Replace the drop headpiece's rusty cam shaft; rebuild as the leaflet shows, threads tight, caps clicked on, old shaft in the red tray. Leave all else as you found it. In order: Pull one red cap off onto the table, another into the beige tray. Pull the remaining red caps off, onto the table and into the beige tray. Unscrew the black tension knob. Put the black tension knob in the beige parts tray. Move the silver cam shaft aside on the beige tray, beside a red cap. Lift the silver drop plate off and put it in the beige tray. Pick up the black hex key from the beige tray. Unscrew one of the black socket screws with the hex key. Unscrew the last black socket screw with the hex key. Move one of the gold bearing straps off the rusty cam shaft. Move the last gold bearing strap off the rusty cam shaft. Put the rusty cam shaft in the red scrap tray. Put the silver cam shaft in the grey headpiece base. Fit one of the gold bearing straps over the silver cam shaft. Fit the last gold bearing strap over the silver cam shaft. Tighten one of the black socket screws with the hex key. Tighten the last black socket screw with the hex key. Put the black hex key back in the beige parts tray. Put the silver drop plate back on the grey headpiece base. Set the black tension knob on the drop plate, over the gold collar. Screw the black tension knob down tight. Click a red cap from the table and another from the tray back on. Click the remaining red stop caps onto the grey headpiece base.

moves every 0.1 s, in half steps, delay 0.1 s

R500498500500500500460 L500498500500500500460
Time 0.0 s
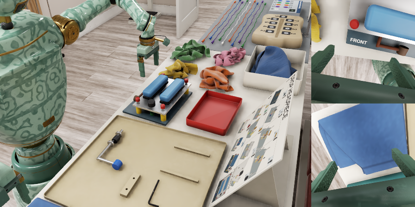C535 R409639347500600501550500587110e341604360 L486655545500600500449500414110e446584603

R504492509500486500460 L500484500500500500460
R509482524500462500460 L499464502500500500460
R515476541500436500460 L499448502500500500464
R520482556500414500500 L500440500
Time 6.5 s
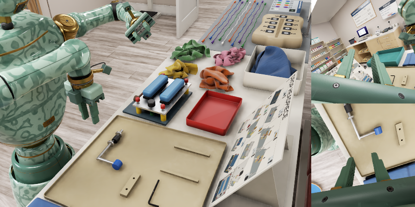C535 R442634430500600500582500443034e389582381 L479587482505481402435574482034e451605602

L367522470497552419500e537514466
L369536478499554420500e538508464
L373552487500554418500e539504458
L383564498500556418500e539498454
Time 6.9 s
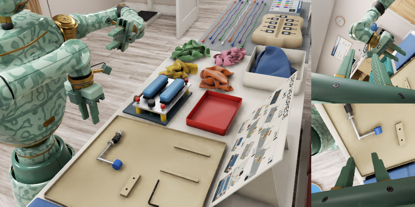C535 R442634430500600500582500443034e389582381 L451592476459490409484599496034e458607595

L396574506501558417500e540492452
L416580513502558418500e541482447
L433584518505558417500e540474445
L456582523506556420500e535466444
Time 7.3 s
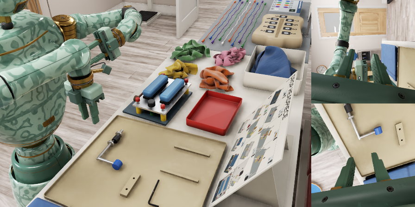C535 R442634430500600500582500443034e389583381 L431608477430525433542591491034e466604584

L479580527508554423500e530460446
L500574528512550426500e525454445
L519564527512546428500e519448448
L531554526514542434500e514448453
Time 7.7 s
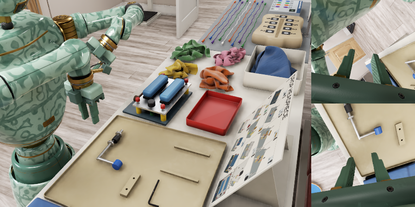C535 R442634430500600500582500443034e389582381 L427625482437568463577557472034e472595573

L542542523515536439500
L548530521515530444500
L550520518516526449500
L546512516515522455500
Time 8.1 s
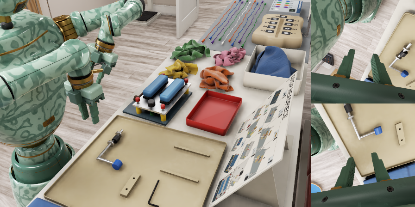C535 R442634430500600500582500443034e389582381 L437634487465593484586525455034e473585565

L544504512514518462500
L538498511510514467500
L533496508509510473500
L525496505508508479500
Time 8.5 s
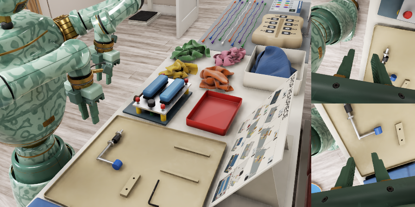C535 R442634430500600500582500443034e389582381 L446635490491599496584506446034e472578561

L518496506506506485500
L510498503503502490500
hold
hold
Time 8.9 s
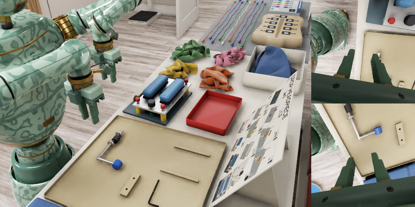C535 R442634430500600500582500443034e389582381 L449634491500600500582500443034e472576559

hold
hold
hold
L497498501
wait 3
B501503500
B504511502
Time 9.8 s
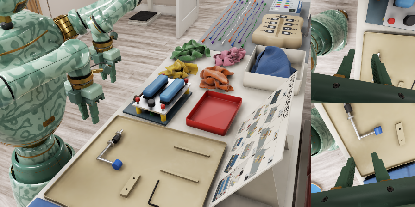C535 R442634430500600500582500443034e389582381 L449634491500600500583500444034e472576559

B508522503
B511533505
B514543506
B518552507
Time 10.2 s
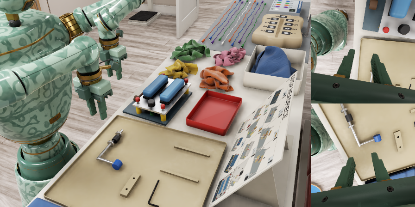C535 R452634438500600500583500444034e401582391 L458634499500600500583500445034e482576570

B520557508
B521562509
B521563509
L499498502 B520561509
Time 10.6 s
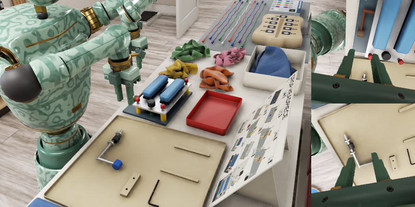C535 R473634458500600500584500446034e424582410 L478634519500600500584500446034e500576591

B519557509
B517550507
B515542506
B511533505
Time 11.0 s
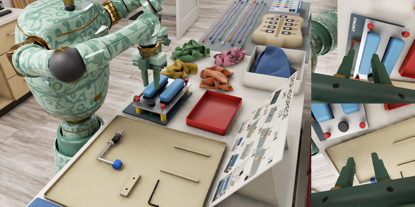C535 R492634477500600499585500448034e443582427 L495634539500600500586500448034e515576610

B507521503
B503509501
hold
hold
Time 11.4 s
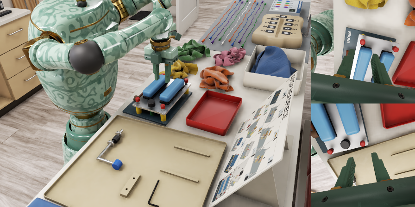C535 R498634484500600499586500448034e448582431 L501634545500600500586500449034e519576615

hold
hold
R497526501 L497526498
R496556500500498500500 L496554495
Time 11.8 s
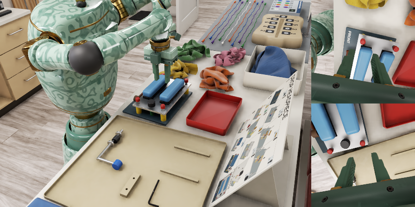C535 R498634484500600500586500448034e448583431 L501635545500600500586500449034e519576614

R497572501 L497570493
R497572501 L497570493
R496570500501498498500 L495566497
R496564500 L495560497
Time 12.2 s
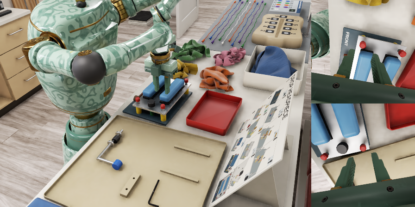C535 R497650484500600500586500449034e449593430 L500650543500600500586500449034e522584611

R497554501 L497550498
R499546502 L498544499
R499534502 L499534502
R499524502500500500500 L499524502
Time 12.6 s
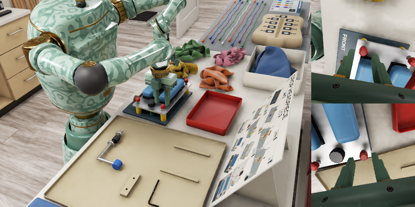C535 R497661484500600500587500450034e449599429 L500660543500600501586500449034e524590609

R500514500 L499512502
hold
hold
R497498501
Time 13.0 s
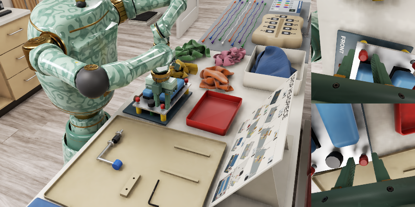C535 R497664484500600500587500450034e450600429 L500663543500600500586500449034e524591609

hold
hold
hold
L500500500
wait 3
R500498500500500500466 L500498500500500500466
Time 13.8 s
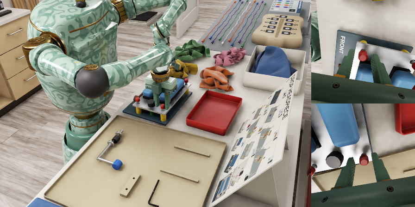C535 R497664484500600500587500450034e450600429 L500663543500600500586500449034e524591609

hold
hold
R496500502
R496492502 L500492500
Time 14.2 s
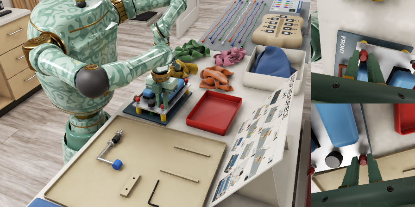C535 R497664483500600500587500450017e450600429 L500663543500600500586500449017e524591609

R496480502 L500480500
R496466502 L500468500
R497464501 L500468500
R504466493 L502470501
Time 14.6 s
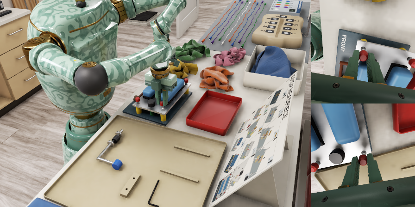C535 R497658484500600500587500450017e449596429 L500658543500600500586500449017e523588610

R510464480 L507468504
R519468456 L521472515
R534478423 L545482534
R546504404 L557514541500498500500
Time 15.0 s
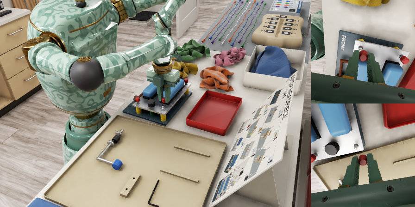C535 R501652474500600500587500450017e446592427 L505652546500600500586500449017e521586616

R546538404 L550560537
R534572423 L532590524500500500500
R522596451 L516596512
R511596474 L506582506e507536492
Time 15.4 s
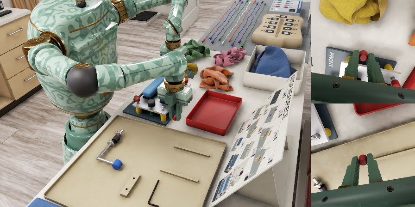C535 R509665458499600501586501450017e445599425 L513668552499600500586501450017e521594621

R503578490498498499500 L499562502
R498556499 L497542501
R499542502 L497534501
R499530502 L498524499
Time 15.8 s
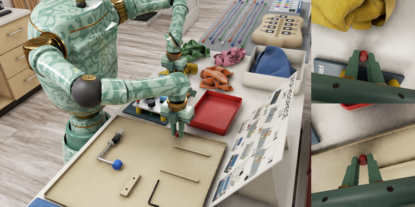C535 R510679456500600500587500451017e446607426 L514679552500600500587500450017e522599620

L498512499
hold
hold
L500500500
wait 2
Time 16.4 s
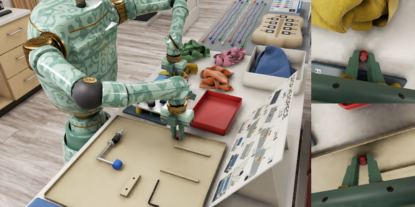C535 R510680457500600500587500450017e446608426 L514680552500600500586500450017e522600619

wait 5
R500500500500500500517 L500500500500500500517
hold
hold
hold
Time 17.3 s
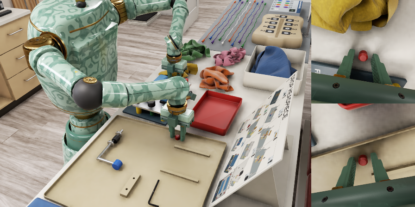C535 R510681457500600500587500450034e446608426 L514681552500600500586500450034e522600619

hold
R499490502
R499474502
R497460501
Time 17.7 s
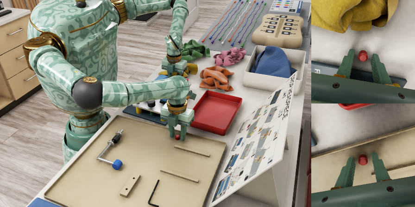C535 R510678457500600500587500450034e446607426 L514681552500600500586500450034e522600619

R497452501
R492434509
R481414521
R461410542
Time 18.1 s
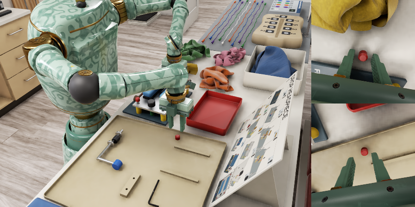C535 R508664459500600500587500451034e445599425 L514681552500600500586500450034e522600619

R442420566
R427444584
R417468593
R412488597 L499492502
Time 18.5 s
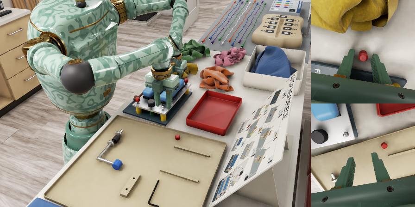C535 R494652475500600500587499451034e442592424 L514681552500600500586500450034e522600619

R411498599 L499480502
R413506595 L499472502
R421514586 L500470500
R443526564 L501460498
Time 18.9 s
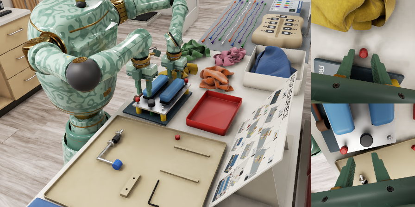C535 R476653494501600499587499450034e447593428 L514676552500600500586500450034e521597621

R471538534 L499446497
R487544513 L503430490
R493542503 L508416482
R497532501 L519418465
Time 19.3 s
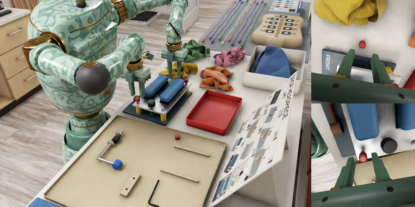C535 R472661498500600500587500450034e450599430 L515661550500600499586500450034e521590621

L528432445
L537458426
L542486418
L535510430
